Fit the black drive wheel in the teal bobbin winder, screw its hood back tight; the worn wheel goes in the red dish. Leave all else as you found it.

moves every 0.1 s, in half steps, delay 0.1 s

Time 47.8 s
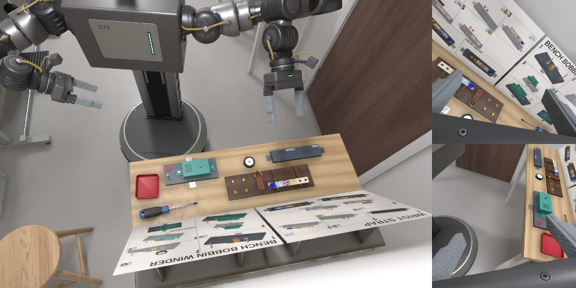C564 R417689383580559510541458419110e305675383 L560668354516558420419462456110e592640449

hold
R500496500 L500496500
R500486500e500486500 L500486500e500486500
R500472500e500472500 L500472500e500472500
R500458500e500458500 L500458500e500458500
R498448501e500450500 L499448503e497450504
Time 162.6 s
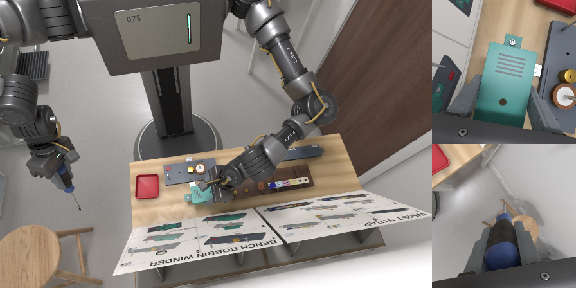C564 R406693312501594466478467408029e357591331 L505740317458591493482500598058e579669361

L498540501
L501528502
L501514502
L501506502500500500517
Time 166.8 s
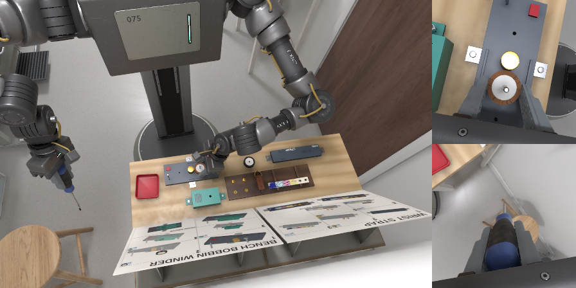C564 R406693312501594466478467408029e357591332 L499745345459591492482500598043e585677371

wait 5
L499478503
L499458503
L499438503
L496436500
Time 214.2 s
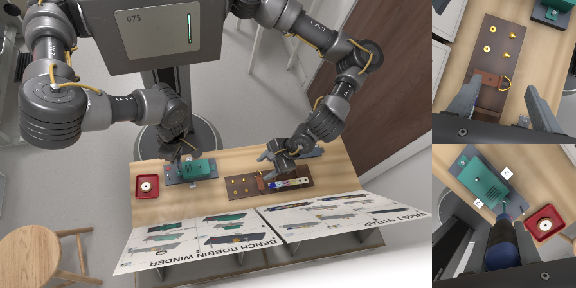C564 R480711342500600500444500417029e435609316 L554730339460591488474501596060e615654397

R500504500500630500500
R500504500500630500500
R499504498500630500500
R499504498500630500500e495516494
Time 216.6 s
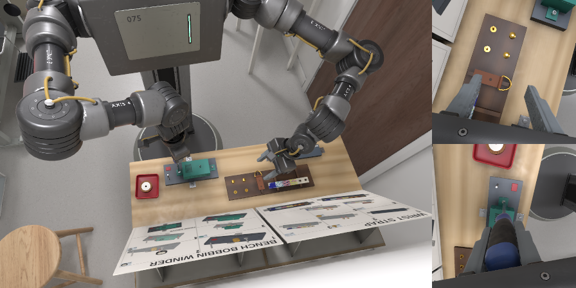C564 R480710341500600500432500573029e433613314 L554730339459591489474500596060e615654397

R499500503500372500500
R498500501500374500500
R498500501500372500500e502482504
R498498501500372500500
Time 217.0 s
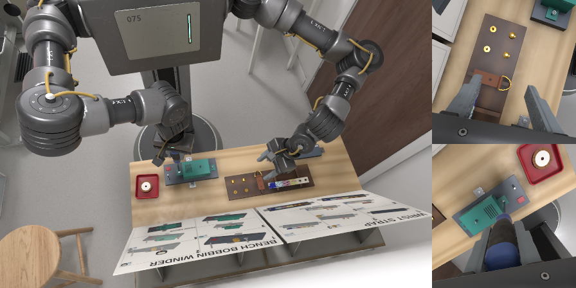C564 R480710342500600500400500496029e434610315 L554730339459591489474500596060e615654397

R498500501500372500500
R498500501500374500500e502484504
R497500499500374500500
R499498498500372500500
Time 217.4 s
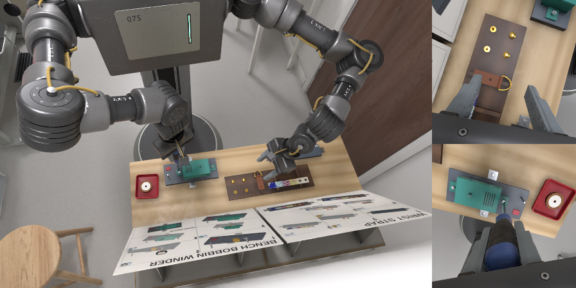C564 R479710342500600500437499422029e435607317 L554730339460591488474500596060e615654397

R499498498502372499500e503484507
R499498498500374500500
R499500498500372500500
R500500500500370500500
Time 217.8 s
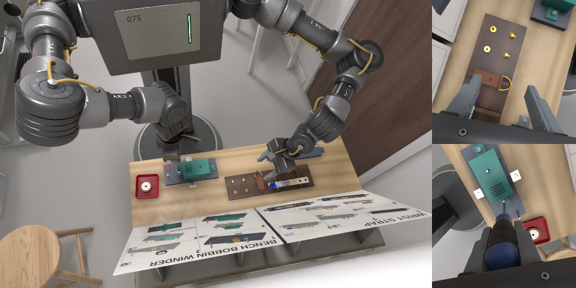C564 R479710341500600500518500402029e436604318 L554730339460591489474500596060e615654397

R499500498500372500500e506484508
R499498498500374500500
R500498500500376500500
R500500500500392500500
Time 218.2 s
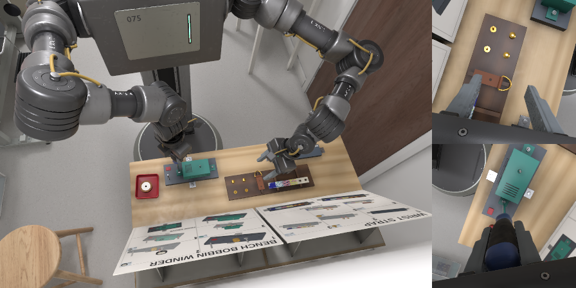C564 R479710341500600500586500450029e437601319 L554730339460591489474500596060e615654397

R502500499500414500500
R501508497500448500500
R500514500500484500500
R498514501500524500500e506510499
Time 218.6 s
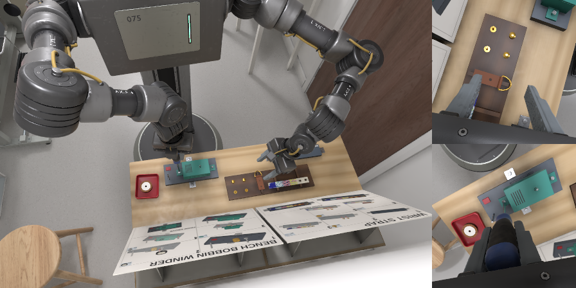C564 R480711341500600500600500498029e437602319 L554730339460591488474501596060e615654397

R498506501500558500500
R498504501500590500500
R498504501500612500500
R500504500500622500500
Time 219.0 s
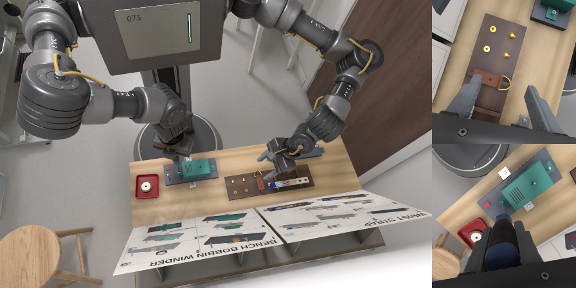C564 R480712341500600499590500457029e437604318 L554730339460591488474501596060e615654397

R500504500502624499500e495516494
R500504500500626500500
R499504503500622500500
R499504503500608500500
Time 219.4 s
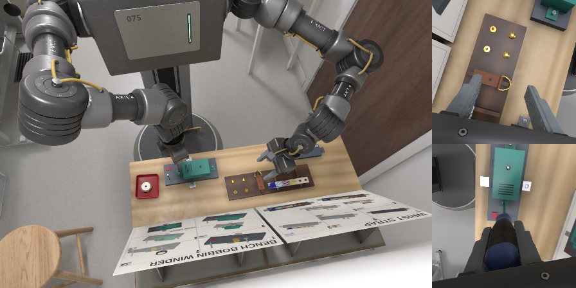C564 R480712341500600500530500404029e436606317 L554730339460591488474501596060e615654397

R500504500500586500500
R500504500500552500500
hold
R498504501500506500500
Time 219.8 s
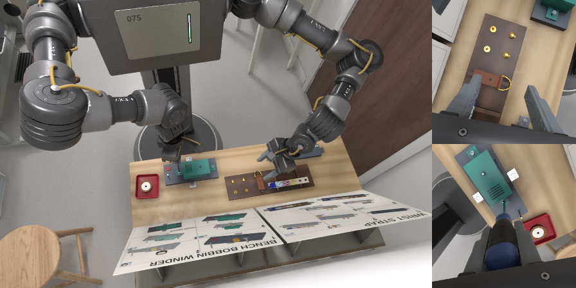C564 R480712341500600500481500402029e436608316 L554730339460591488474501596060e615654397

hold
hold
R500484500
R500464500500498500500
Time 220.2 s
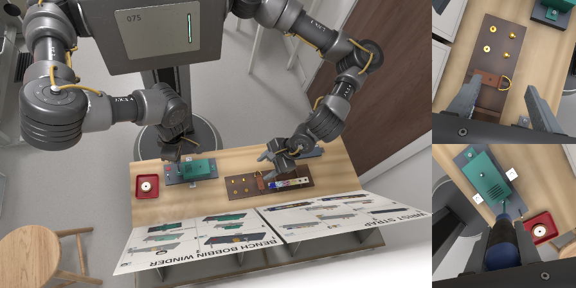C564 R480712341500600500480500402029e435608317 L554730339460591488474501596060e615654397

R500446500500484500500e487450511
R501444502500464500500e489446514
R515448504500442500500e500448518
R536454505500428500500
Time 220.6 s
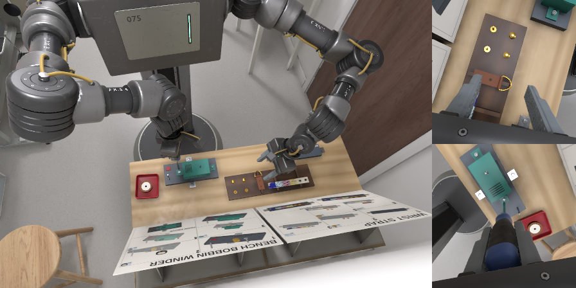C564 R480702342500600500495500400029e434598319 L554730339460591489474500596060e615654397

R562470508500418500500
R579488513500414500500
R590498517500412500500
R592500516500414500500
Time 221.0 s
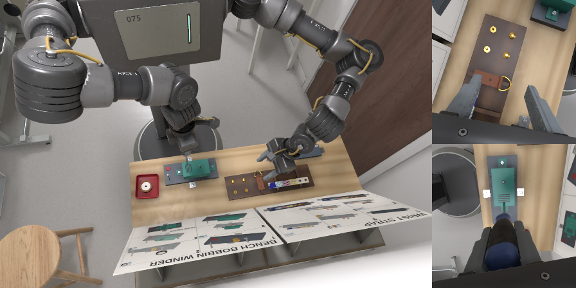C564 R492697343500600500549500413029e445595325 L554730339460591489474500596060e615654397

R585502515500416500500e573494547
R573508514500424500500e564498545
R549524510499438498500e548510530
R527538505499454498500
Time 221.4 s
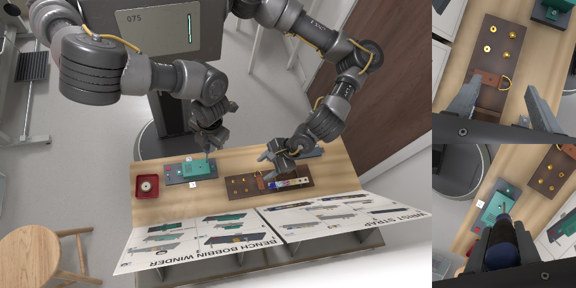C564 R508698346499600500587501450029e458596333 L554730339460591489474500596060e615654397

R509540500501470497500
R501532497500482500500e507530492
R499516498500492500500
R498506501
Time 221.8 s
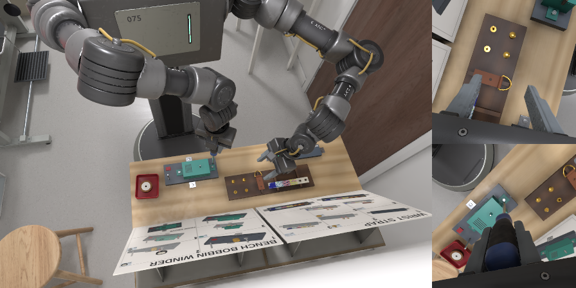C564 R510705346500600500595500468029e460601333 L554730339460591489474500596060e615654397

hold
hold
hold
R500514500e501518493
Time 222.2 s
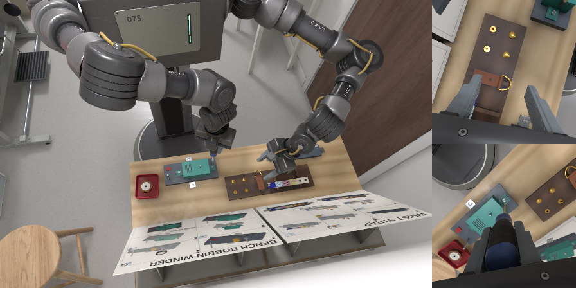C564 R510706346500600500595500468029e460601333 L554730339460591488474501596060e615654397

R501528502e502540486
R501532502e502542486
R500524500500504500500
R498512501500526500500
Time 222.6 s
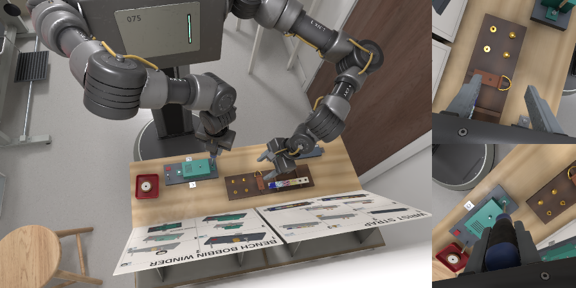C564 R510710346500600500595500468029e461607331 L554730339460591489474500596060e615654397

R499506503500554500500
R499506503500586500500
R498506501502608499500
R498506501502620499500
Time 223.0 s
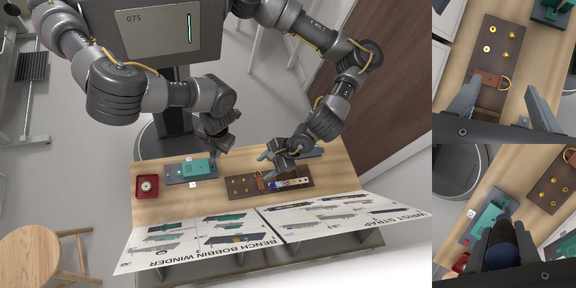C564 R510711347500600499574500433029e460611329 L554730339460591488474501596060e615654397

R498506501502622499500
R499506503502622499500e496528491
R499506503502624499500
R501506502500624500500e497522493
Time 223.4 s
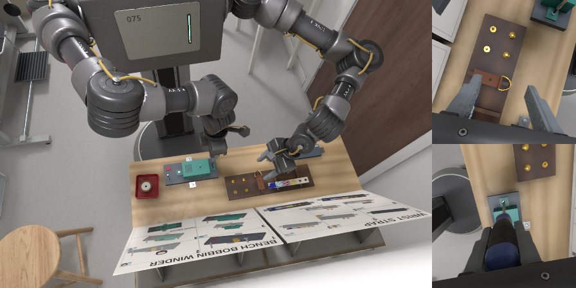C564 R510711347500600500503500400029e458616327 L554730339460591488474501596060e615654397

R501506502500622500500
R501506502500622500500e497516495
R501506502502622499500e500502500
R501506502502622499500
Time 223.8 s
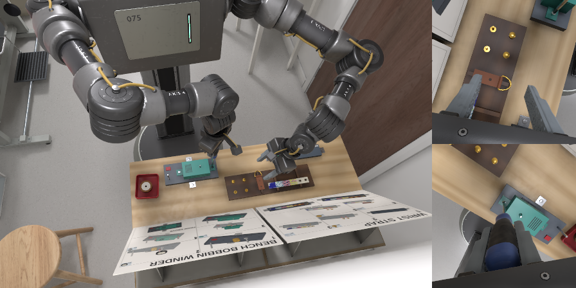C564 R510711347500600500429500430029e458619326 L554730339460591488474501596060e615654397

R501506502500624500500e504500503
R503506501500624500500e503504501
R503506501502622499500e504498503
R503506501500622500500e503504501
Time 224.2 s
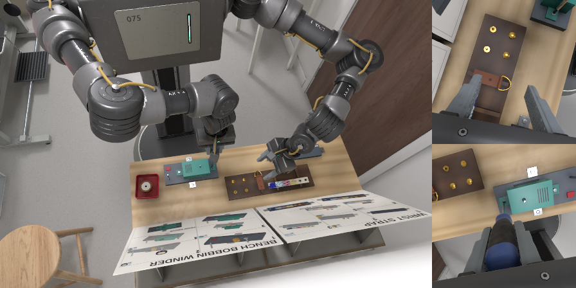C564 R510711347500600500400500504029e459619326 L554730339460591488474501596060e615654397

R500506500500624500500e499506498
R500506500502624499500e496502497
R499506498502624499500
R500506500502622499500e500500500
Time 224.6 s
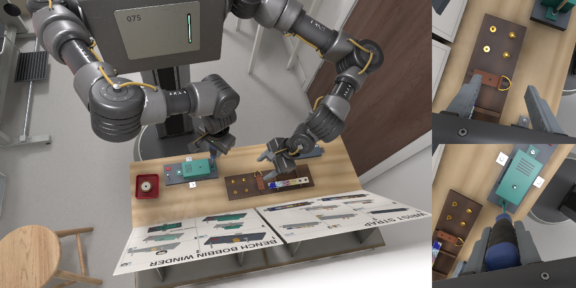C564 R511711347500600500434500576029e458619326 L554730339460591488474501596060e615654397

R500506500500620500500
R500506500500604500500e499506498
R500506500500584500500e500500500
R500504500502550499500
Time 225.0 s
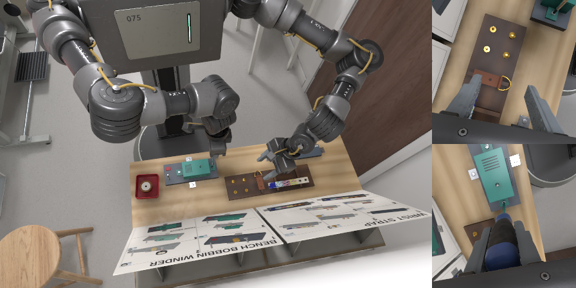C564 R511711347500600499502501600029e458619326 L554730339460591488474501596060e615654397

Re501494502
hold
hold
hold
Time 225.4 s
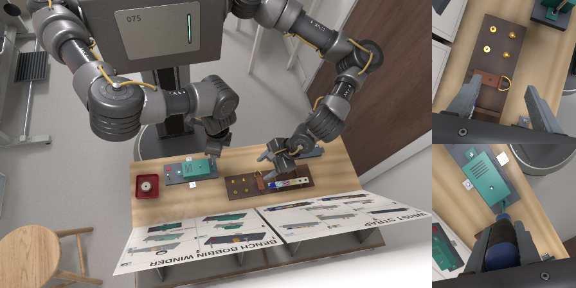C564 R511711347500600500518500598029e459618327 L554730339460591488474501596060e615654397

R500496500
R500488500502496499500
R500488500500472500500
R499492503500442500500
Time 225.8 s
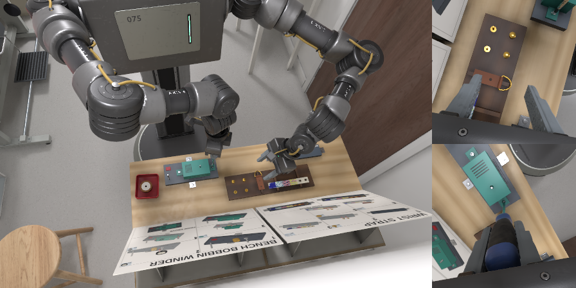C564 R511710346500600500512500599029e458616326 L554730339459591489474500596060e615654397

R499498503500408500500e508472512
R499498503500388500500
R500498500500378500500
R499500503500374500500
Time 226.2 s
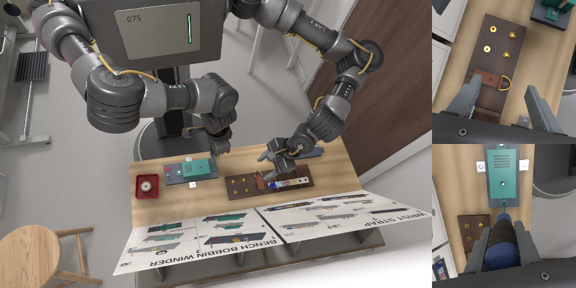C564 R511709347500600500446500584029e459611329 L554730339460591488474500596060e615654397

R498500501500372500500e508466516
R496500502500372500500
R498498501500372500500e503486507
R499498503500372500500
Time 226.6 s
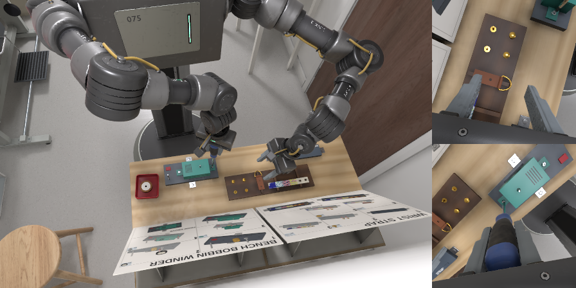C564 R510709347500600500401500513029e461606331 L554730339459591488474500596060e615654397

R498498501500374500500e496500497
R497500499500372500500
R497500499502372499500e496504495
R497500499500372500500e497496499
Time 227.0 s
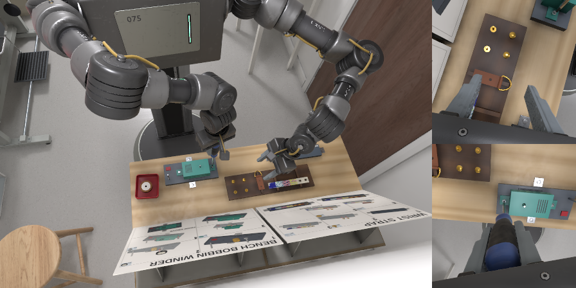C564 R510709347500600500425500434029e461605332 L554730339460591489474500596060e615654397

R498500501499372498500e496504495
R499500498499372498500e496502495
R499498498500374500500e496502495
R498498496500374500500e500500500
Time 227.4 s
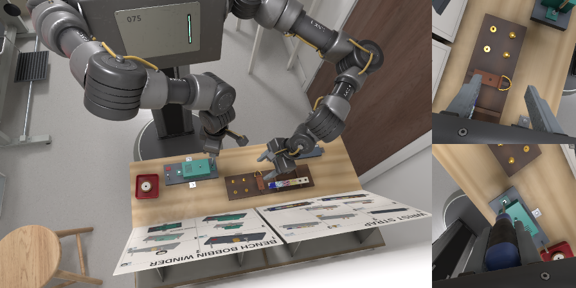C564 R510709347500600500501500400029e460606331 L554730339460591488474501596060e615654397

R499500498500374500500e501496502
R499500498500372500500e501498502
R502498499500372500500e504500503
R502498499500376500500e499504498
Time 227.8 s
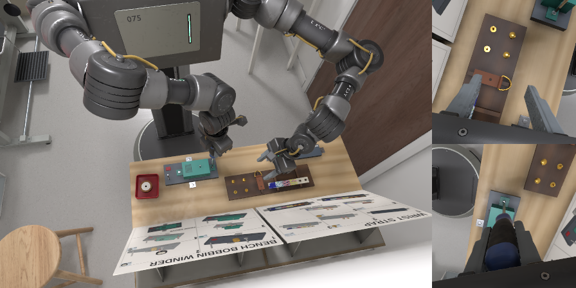C564 R510709347500600500576500435029e460606331 L554730339460591489474500596060e615654397

R502498499500392500500
R500502500500414500500
R500508500500448500500
R498516501500484500500
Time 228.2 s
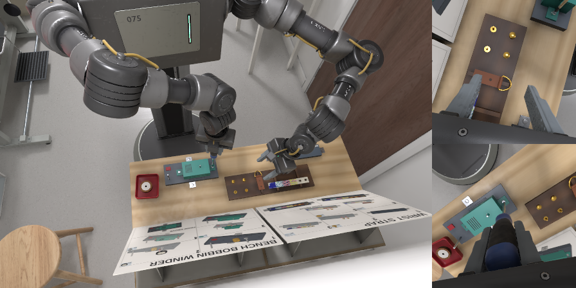C564 R510710346500600500599500489029e461605332 L554730339460591489474500596060e615654397

R498514501500524500500
R498506501500558500500
R498504501500592500500
R498504501502614499500
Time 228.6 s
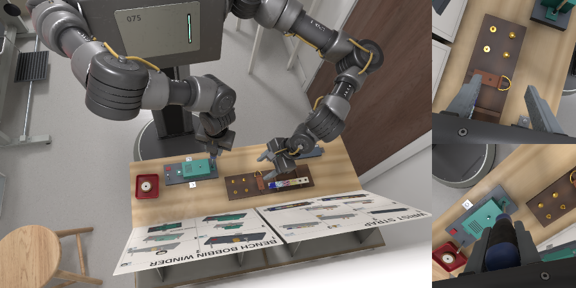C564 R510711347500600499591500458029e461608330 L554730339460591488474501596060e615654397

R498504501502626499500
R498504501502630499500
R499504503502630499500
R501504502502630499500e495532489
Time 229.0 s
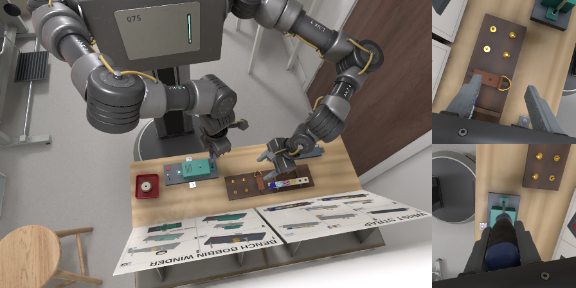C564 R510711347500600499529499404029e459614327 L554730339460591488474501596060e615654397

R501504502502630499500
R501504502502630499500
R501504502502630499500e498516496
R501504502502630499500e499506498
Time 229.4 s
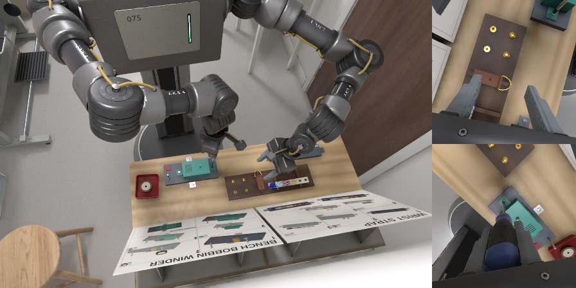C564 R510711347500600500446500416029e458619326 L554730339460591488474500596060e615654397

R501504502502628499500e500502500
R501504502500630500500e499506498
R503504501502630499500e500502500
R502504499502628499500e500500500
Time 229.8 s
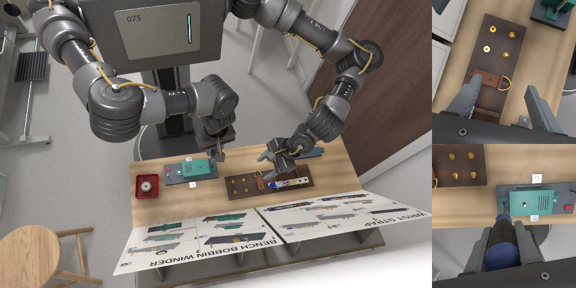C564 R510711347500600499401500485029e458619326 L554730339460591488474500596060e615654397

R500504500502628499500
R500504500500630500500e499506498
R500504500500630500500e499506498
R502504499502628499500e504494505
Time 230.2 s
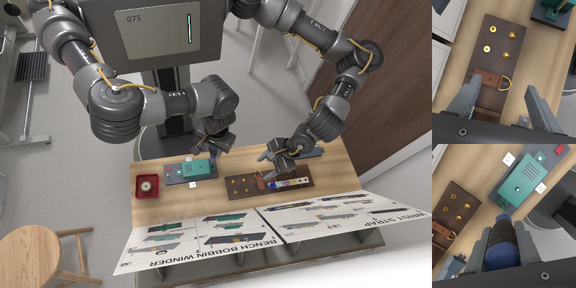C564 R511711347500600500424500565029e458619326 L554730339460591488474501596060e615654397

R500504500500630500500
R500504500502628499500e500500500
R500504500502612499500
R499504498502588499500e500502500
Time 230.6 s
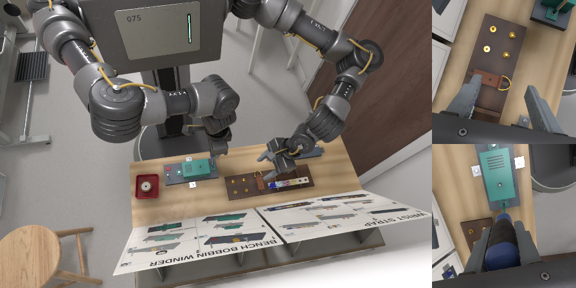C564 R511711347500600500495500600029e458619326 L554730339460591488474501596060e615654397

R500504500500552500500
hold
hold
hold
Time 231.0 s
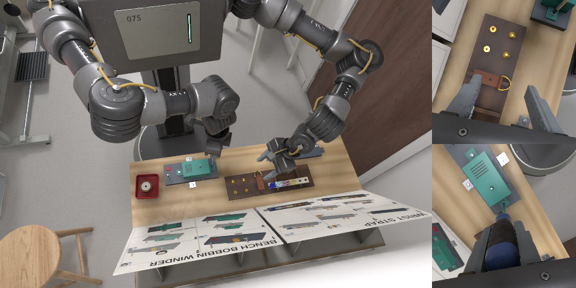C564 R511711347500600499518501598029e459619326 L554730339460591488474501596060e615654397

R500496500502502499500
R498488501502496499500
R498488501502472499500
R500492500500442500500
R500498500500410500500
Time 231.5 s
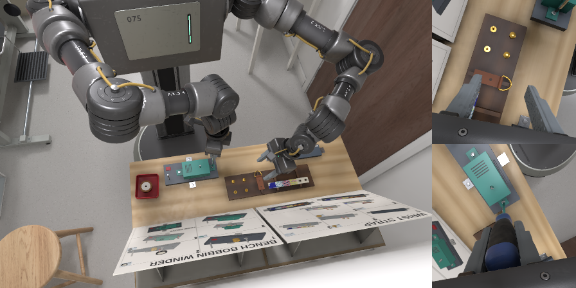C564 R510710347500600500506500600029e458617326 L554730339459591489474500596060e615654397

R501498502500388500500
R499500503500376500500e505468511
R499498503499374498500
R498498501499372498500
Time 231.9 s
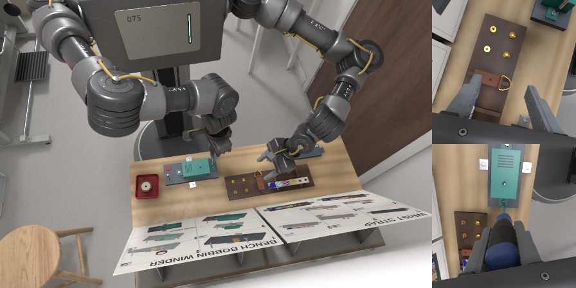C564 R511710347500600500437500578029e459612328 L554730339459591489474500596060e615654397

R498498501500372500500e508466516
R498500501500372500500
R498500501500374500500e504482509
R498498501499374498500
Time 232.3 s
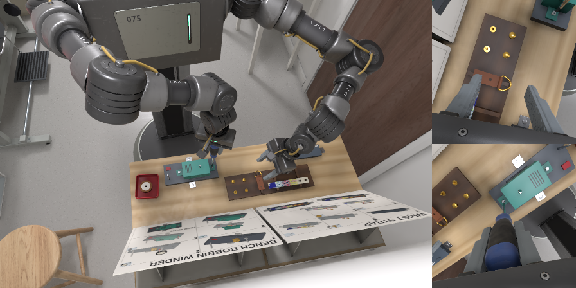C564 R510710347500600500400500503029e461606331 L554730339460591489474500596060e615654397

R497498499500374500500e500498500
R497500499500372500500
R497500499500372500500e499504498
R499500498499372498500e497498499
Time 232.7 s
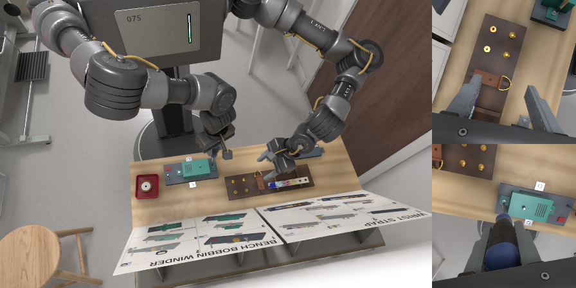C564 R510710347500600500432500427029e461605331 L554730339460591489474500596060e615654397

R500498500500372500500e497510495
R499498498500372500500
R499500498500374500500e499502498
R499500498500372500500
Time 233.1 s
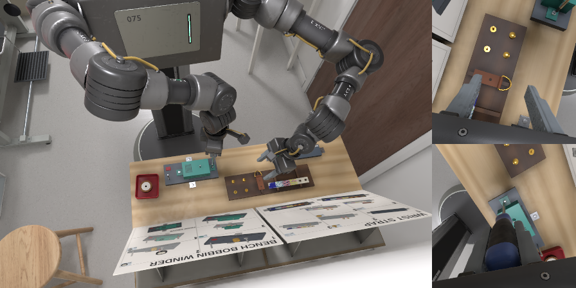C564 R510709347500600500511500401029e461606331 L554730339460591489474500596060e615654397

R500500500500374500500e499502498
R500498500500372500500e499502498
R500500500500376500500e498506496
R501498497500390500500
